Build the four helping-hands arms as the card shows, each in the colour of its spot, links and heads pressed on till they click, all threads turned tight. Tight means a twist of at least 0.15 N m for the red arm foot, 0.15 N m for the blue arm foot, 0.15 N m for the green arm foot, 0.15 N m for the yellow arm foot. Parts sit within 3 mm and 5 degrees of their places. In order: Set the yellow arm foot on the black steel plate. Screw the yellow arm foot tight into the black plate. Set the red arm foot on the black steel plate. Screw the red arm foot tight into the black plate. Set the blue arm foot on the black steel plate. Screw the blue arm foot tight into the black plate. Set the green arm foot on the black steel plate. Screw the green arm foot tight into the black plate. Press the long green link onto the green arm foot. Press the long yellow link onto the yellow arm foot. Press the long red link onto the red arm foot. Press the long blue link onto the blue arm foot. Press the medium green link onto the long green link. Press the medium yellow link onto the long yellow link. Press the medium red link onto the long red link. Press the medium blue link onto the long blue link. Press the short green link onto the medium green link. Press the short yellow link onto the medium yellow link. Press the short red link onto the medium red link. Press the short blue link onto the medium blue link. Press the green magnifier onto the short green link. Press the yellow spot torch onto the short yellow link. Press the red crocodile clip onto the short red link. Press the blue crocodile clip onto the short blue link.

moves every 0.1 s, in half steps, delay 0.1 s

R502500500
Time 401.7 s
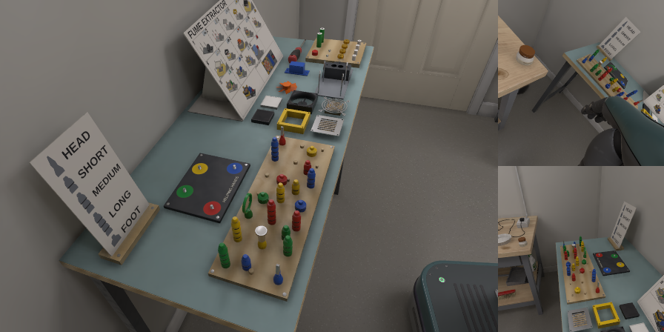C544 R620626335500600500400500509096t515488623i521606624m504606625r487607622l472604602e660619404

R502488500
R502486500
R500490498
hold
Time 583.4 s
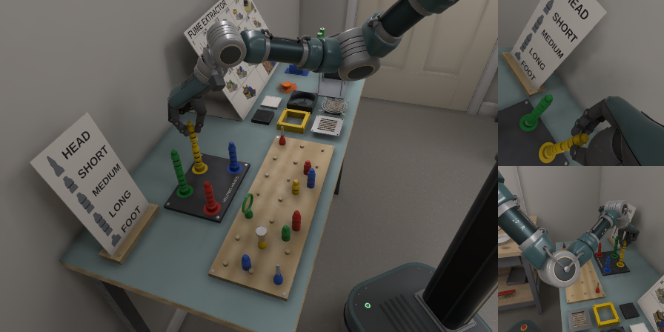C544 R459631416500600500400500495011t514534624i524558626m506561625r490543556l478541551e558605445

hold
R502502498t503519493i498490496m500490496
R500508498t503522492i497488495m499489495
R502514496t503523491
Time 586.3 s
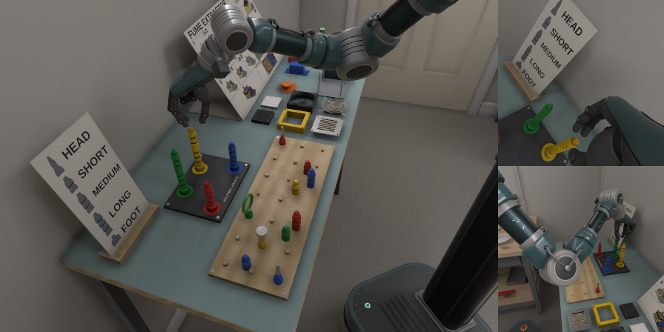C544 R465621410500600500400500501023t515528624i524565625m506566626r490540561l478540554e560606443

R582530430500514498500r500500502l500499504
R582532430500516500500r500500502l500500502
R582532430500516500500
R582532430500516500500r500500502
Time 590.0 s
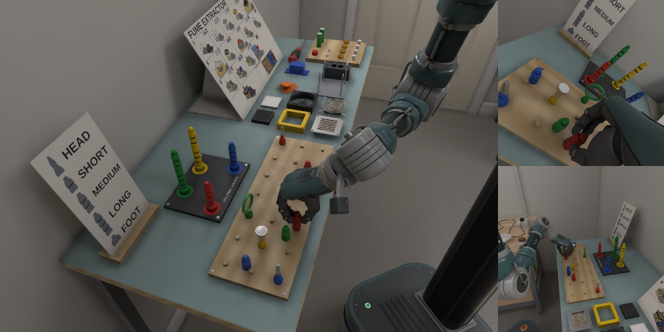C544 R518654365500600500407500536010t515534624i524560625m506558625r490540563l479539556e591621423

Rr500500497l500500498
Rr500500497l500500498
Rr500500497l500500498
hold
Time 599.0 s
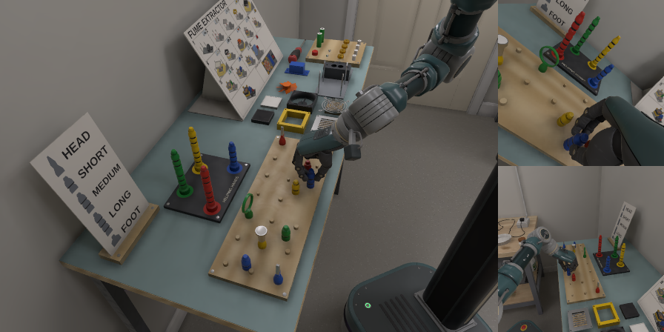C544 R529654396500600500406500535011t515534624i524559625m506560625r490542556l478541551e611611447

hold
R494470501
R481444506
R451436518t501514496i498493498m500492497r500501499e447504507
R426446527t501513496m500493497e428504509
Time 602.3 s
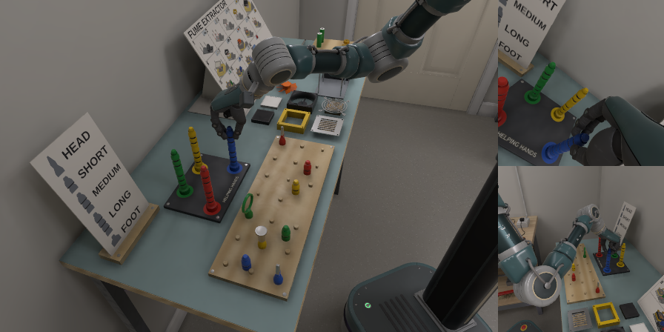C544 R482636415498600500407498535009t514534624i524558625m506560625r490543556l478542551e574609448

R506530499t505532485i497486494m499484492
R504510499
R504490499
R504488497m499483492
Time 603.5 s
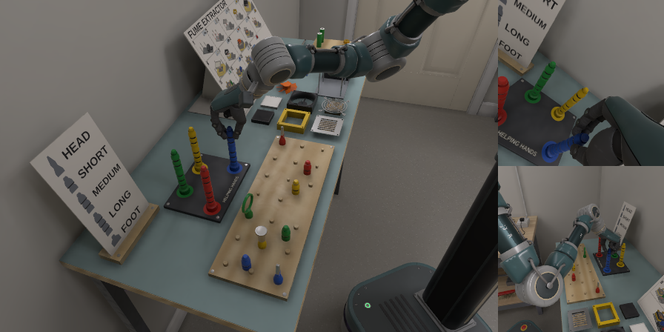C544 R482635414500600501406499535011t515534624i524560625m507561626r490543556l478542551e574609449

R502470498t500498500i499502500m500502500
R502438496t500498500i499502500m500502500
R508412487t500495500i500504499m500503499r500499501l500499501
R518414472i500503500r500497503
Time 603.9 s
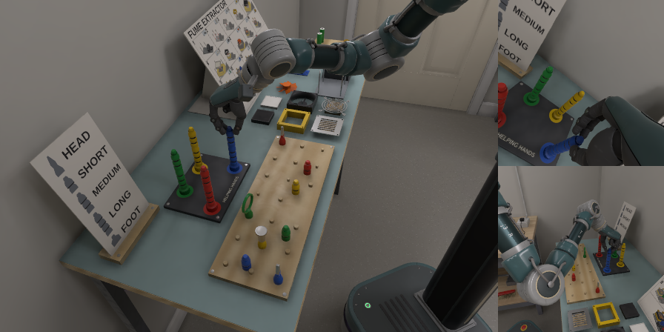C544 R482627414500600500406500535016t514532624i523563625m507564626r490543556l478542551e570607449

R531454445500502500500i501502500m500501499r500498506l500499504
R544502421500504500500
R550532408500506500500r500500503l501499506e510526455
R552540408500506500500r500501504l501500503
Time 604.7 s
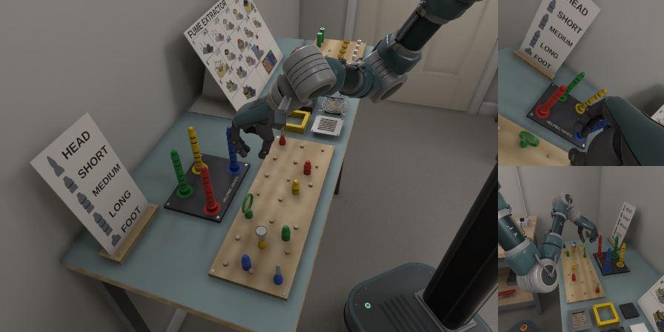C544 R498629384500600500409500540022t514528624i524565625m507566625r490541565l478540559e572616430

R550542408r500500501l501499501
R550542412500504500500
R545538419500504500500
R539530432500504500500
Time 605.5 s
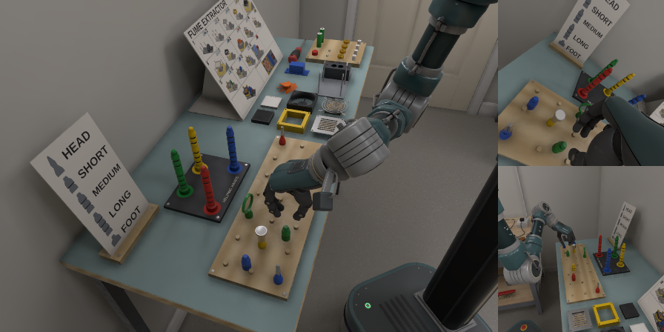C544 R512641359500600501410500544022t514528624i524565625m507566625r490541566l479539560e578620414

hold
R500524500
R500550500e508500515
R502566502
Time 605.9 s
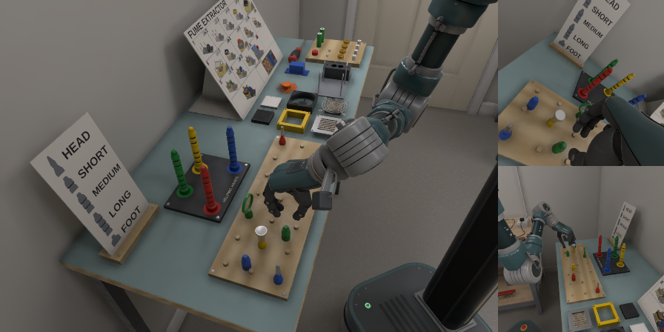C544 R512644359500600501410500544022t514528624i524565625m507566625r490541566l479539560e578620415

R502566502
R504556501
R502540498
R502520496
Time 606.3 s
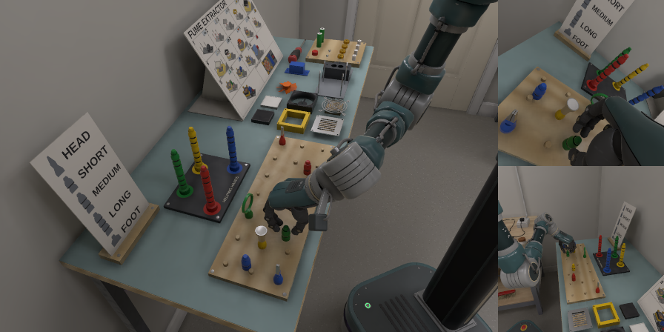C544 R512656359500600501410500544022t514528624i524565625m507566625r490541566l479539560e581621417

R502508498
hold
Rt501502500i500498500m500498500
Rt501505500i500495500m500495500
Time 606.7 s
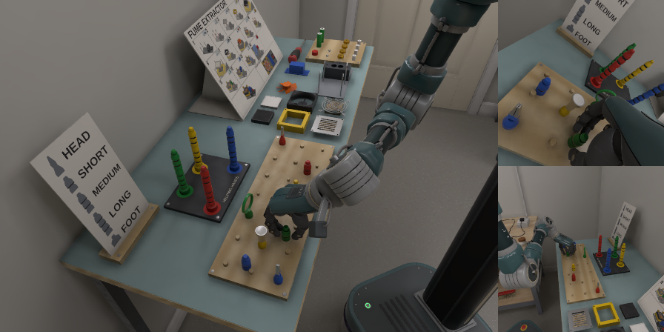C544 R512658359500600500410500545022t514528624i524565625m507566625r490541566l479539560e581621417

hold
Rt500504500i500495500m500495500
Rt500499500m500495500
Rt500501500i500499500m499500500
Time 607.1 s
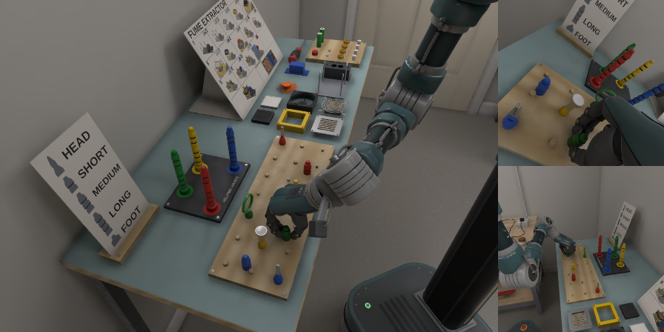C544 R512658359500600500410500544014t515532625i524561626m507561625r490541566l479539560e581621417

Rt501508498i499497499m499498499r500500499l500500499
Rt501517495i499495498m499496497r500500497l500500497
Rt502519493i498492497m500492496l501500497
Ri498491497r500500497
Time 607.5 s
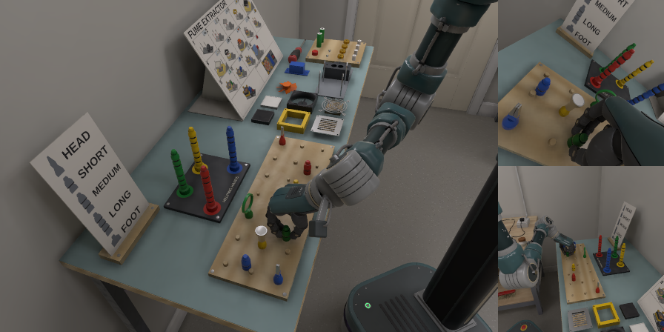C544 R512658359500600500410500544011t515534624i524560626m506560625r490540564l479539558e581621417

Ri498489496m500491496r500500497l501501497
Rt501516495
Rr500500497l500500498
R502492498i498490497m499492497r500501497l500500498
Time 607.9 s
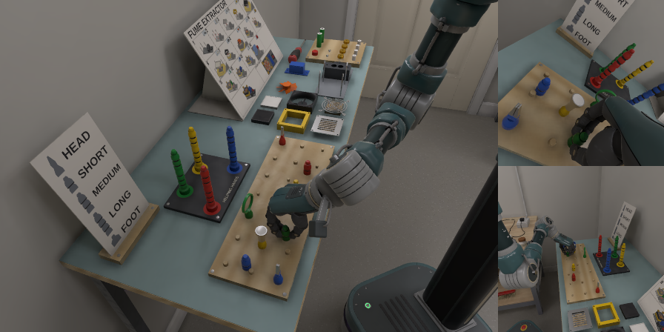C544 R512658359500600500410500544010t515534624i524560625m507559625r490540561l479540555e581621417

R502466498
R500434500
R487412508t502517494r500501498l500501498e468494498
R467406520e454490500
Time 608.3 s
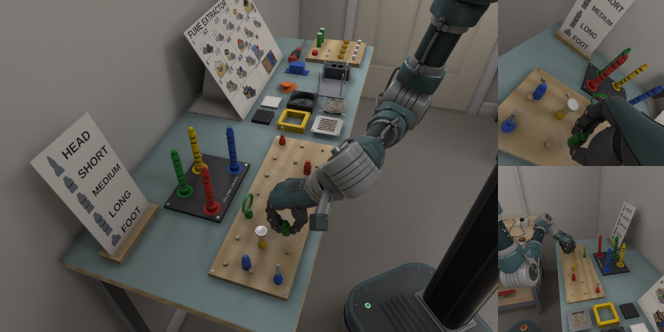C544 R511650359500600500410500544010t515534624i524560626m506559625r490541558l479540553e579620416

R441418537e443486507
R425438547r499501499l500501499e442484513
R417450554e441480517
R414452556e441476517
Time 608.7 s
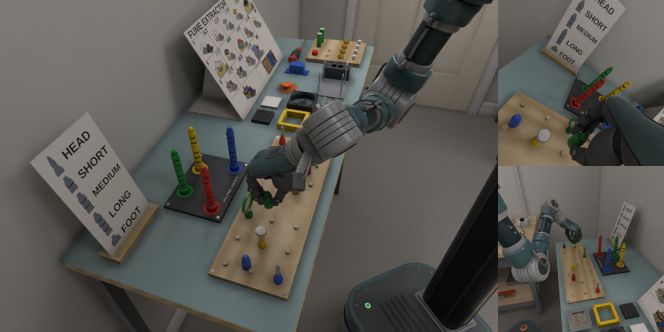C544 R498635367500600500410500544010t515534624i524560626m506559625r490542556l478541551e567617418

R413452553e441474517
R413454553e441472517
R415454554e441468517
R414452556
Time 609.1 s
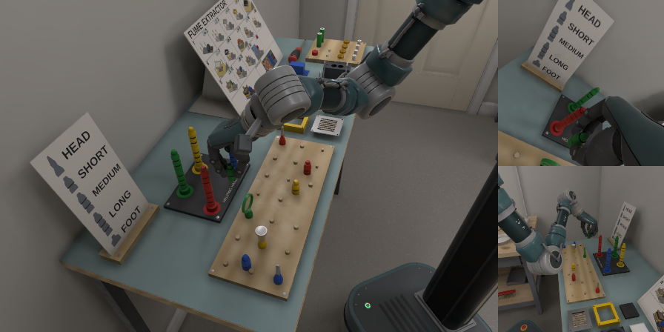C544 R480626378501600500410500544010t515534624i524560626m506559625r490543556l478541551e555611421

R414452556
R414454556
R415466554
R419482552
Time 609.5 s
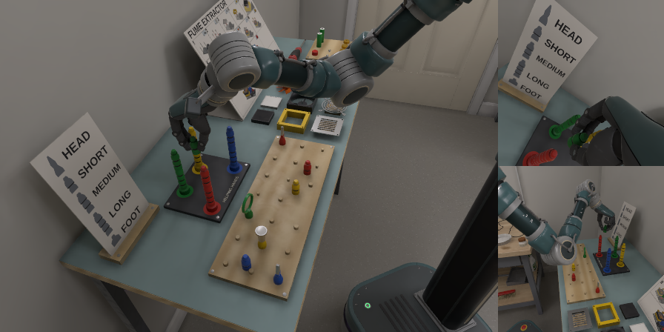C544 R462617389501600500410500544010t515534624i524560626m506559625r490543556l478541551e544604423

R445522535
R473552519
R498548504
hold
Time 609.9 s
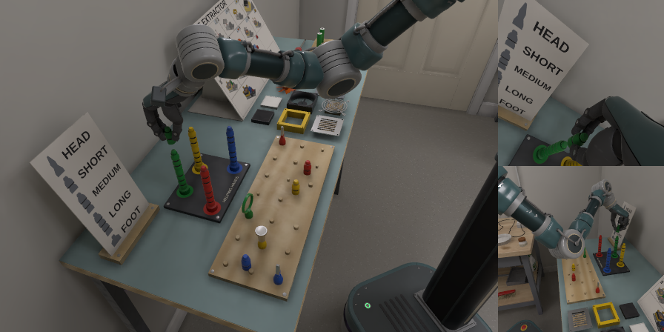C544 R451622396501600500410501544010t515534624i524560626m506559625r490543556l478541551e543602424

hold
hold
R502506498t501520492i498488495m500491496
R502512496t503528488i497484493m500487494
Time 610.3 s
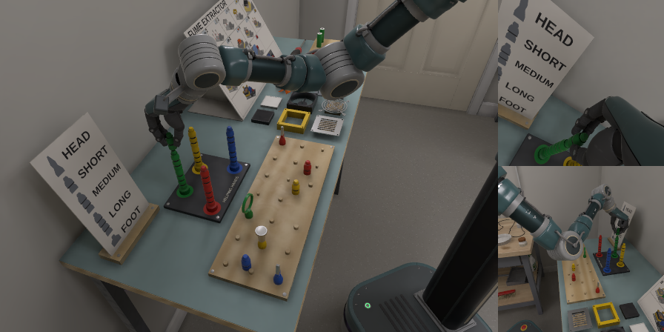C544 R452623396500600500410500544010t515534624i524560626m506559625r490543556l478541551e543603424

R502516496t503529487i497483493m500486493
R502518498t503530487
R504520499
R504524497
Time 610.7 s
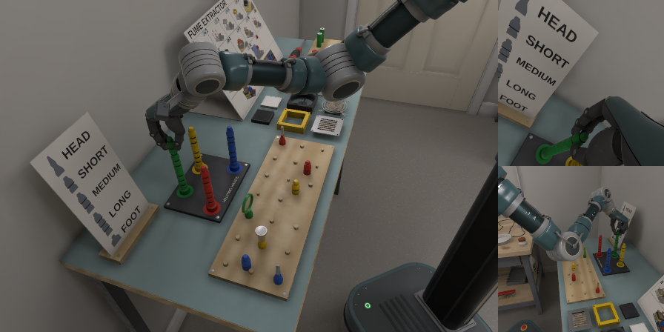C544 R451627396500600501410500544010t514535624i525559625m507559625r490543556l478541551e544604424

R504528497
R504538497
R504538497t505531486i496485494m498485493
R506534497
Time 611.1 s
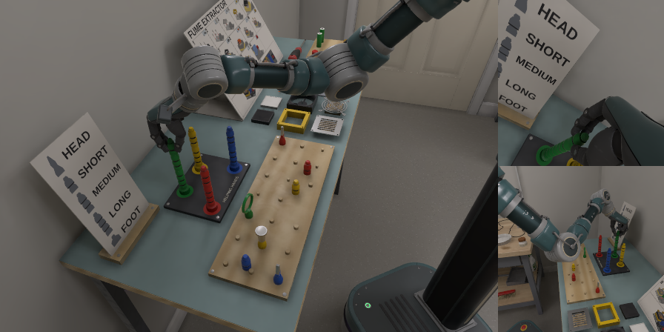C544 R451628396498600501410498544009t513534624i524558625m507559624r490543556l478541551e544604423

R504514497
R504494497e493496505
R504490499
hold
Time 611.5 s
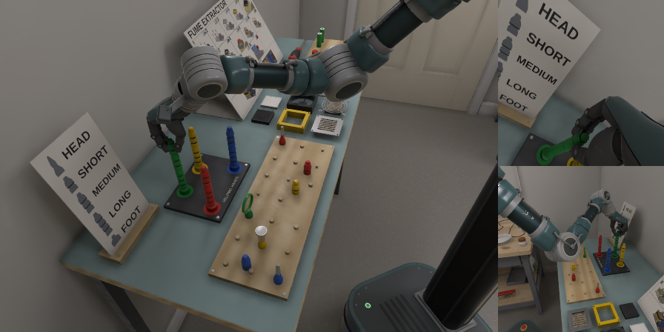C544 R451627396500600501410500544010t513535624i523559625m506560625r490543556l478541551e544603424

hold
hold
R504496499t504523491i498488496m499488495
R504500499t501508498i499496499m500496499
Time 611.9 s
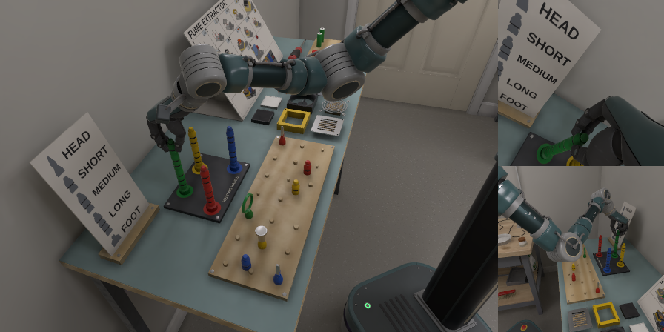C544 R451627396500600501410500544010t513535624i523559625m506560625r490543556l478541551e544604424

R504502499t500499500i500501500m500501500
R502496498t500499500
R502468498t500498500i500501500m500502500
R506438497t500498500i500502500m500502500
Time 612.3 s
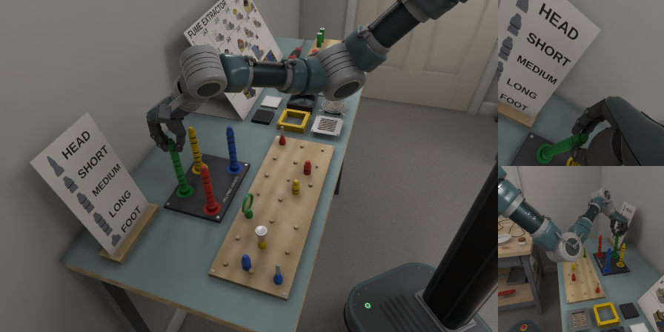C544 R452626396500600500410500544014t513533624i524562626m506562626r490543556l478541551e543603424

R531426496500496500500t501495499i500504499m500504499r500499501l500499501
R561444496500488500500t501496500m500503500r500499504l501497503
R585484495500482500500t502497500i500502500l501498505
R600522493500480500500r500499507
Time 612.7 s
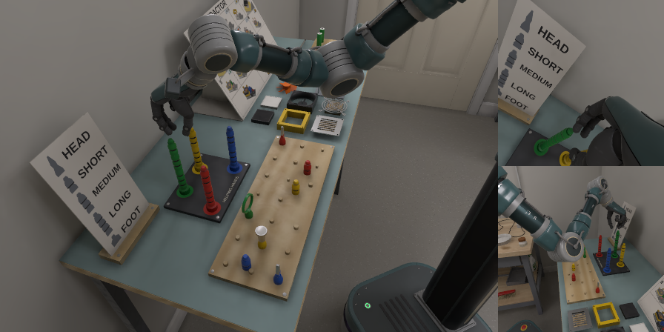C544 R461615395499600500407499538022t514528624i524565625m506566626r490541559l479539554e546604428

R606546491500478498500e582532551
R606550491500476498500r500499505l500500502
R606548491500476498500r500500502
R606548491500478498500r500500502l500500502
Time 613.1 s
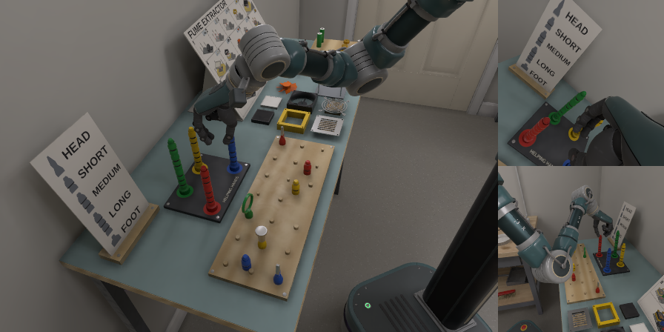C544 R482624394500600500403500523022t515528624i524565625m506566626r490540565l478539557e564610438

R606548489500478500500r500500501
R606548491500478500500l501500502
R606548491500478500500
R604548491500478498500e588482554
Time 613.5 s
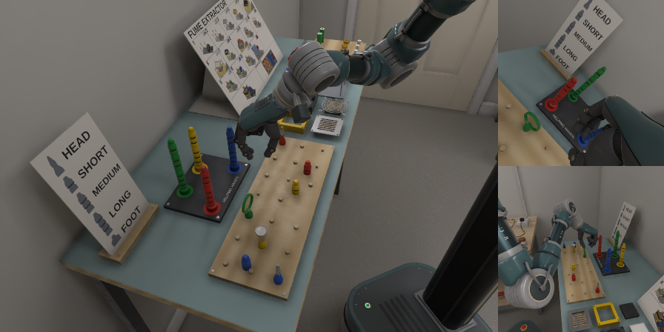C544 R506635392500600500400499506022t515528624i524565625m506566626r490540566l479539559e584611448

R596544492500480498500
R579534494500484500500
R549520494500490500500
R519508496
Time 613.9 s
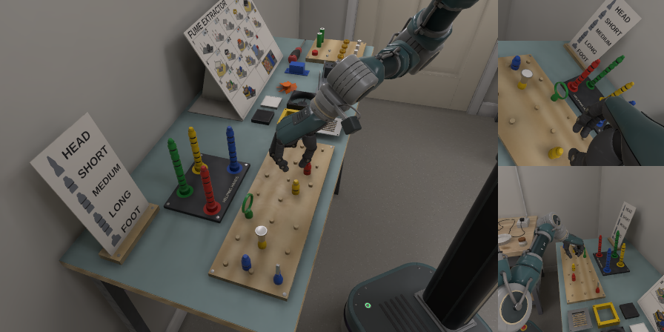C544 R520641392500600500400500497022t515528624i524565625m506566626r490540566l479539559e597607455

hold
hold
hold
hold
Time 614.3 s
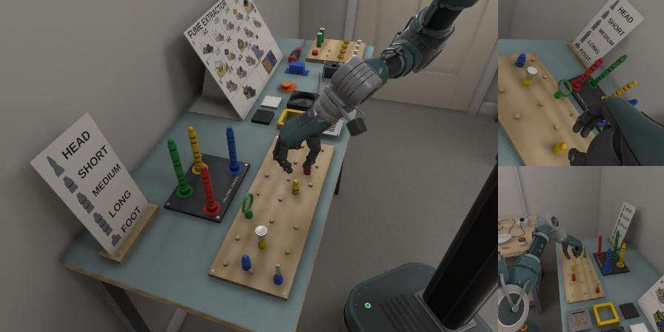C544 R519641391500600500400500496022t515528624i524565625m506566626r490540566l479539559e597607455

R502524500
R500550502
R502568500
R502566498
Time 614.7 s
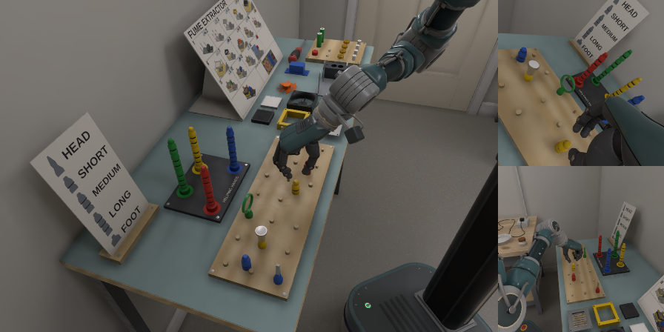C544 R519649392500600500400500496022t515528624i524565625m506566626r490540566l479539559e600608455

R502556498
R502542500
R502522500
R502508498
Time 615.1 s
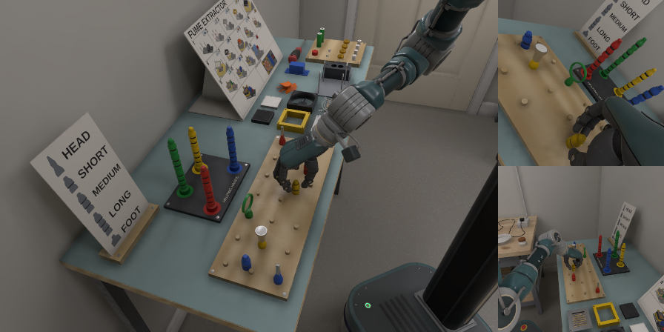C544 R520659392500600501400500496022t515528624i524565625m506566626r490540566l479539559e602608453

hold
Rt500501501i500497500m500496500
Rt500504501i500495500m500494500
Ri500495500m500494500
Rt500506500i500494500m500494500
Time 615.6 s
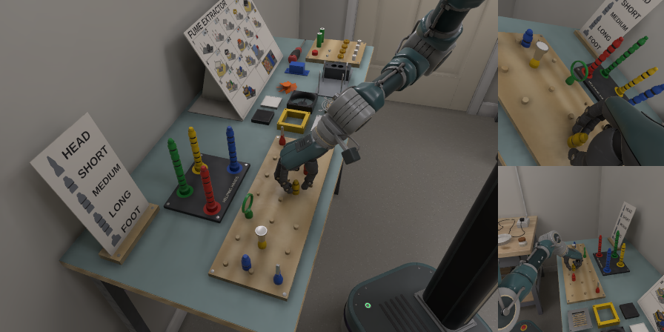C544 R519659392500600500400500496016t515530625i524562626m506561626r490540566l479539559e602608453

Ri500494500m500494500
Rt500505499i500498500m500498499
Rt501512496i499496498m500496497r500500498l500500499
Rt502520493i498493496m499493495r500500497l500500497
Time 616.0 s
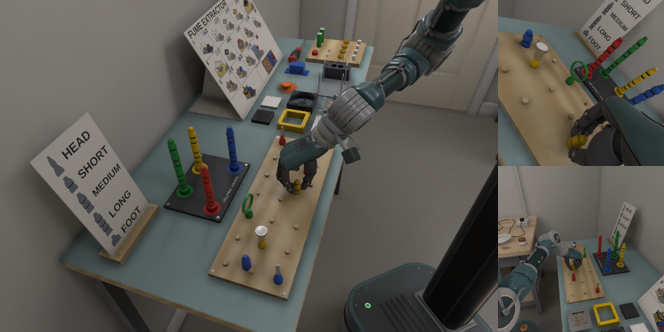C544 R519658392500600500400500496013t515531625i524559626m506559626r490540566l479539559e602608453

Rt502520492i498491496m499491495l501500497
Rt502519493i498490496m499490495r500500497
Rm500490496r500500497l501501498
Rt502518494l500500498
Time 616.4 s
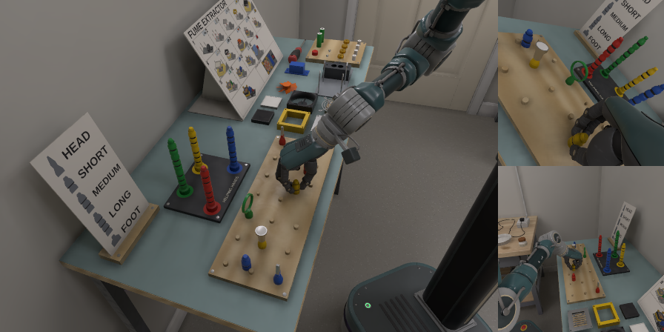C544 R519658392500600500400500496010t515534624i524559625m506559625r490540563l479539556e602608453

Rr500500497l500500498
R500494500l500500498
R492468503r500501497l500501498
R477438507e465490520
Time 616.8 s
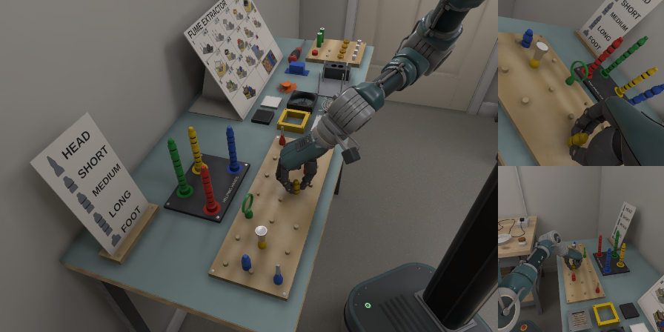C544 R519658392500600500400500496010t515534624i524559625m506558625r490540560l479540553e601608454

R447428519
R419436532r500501498l500501499
R404444538
R400446538
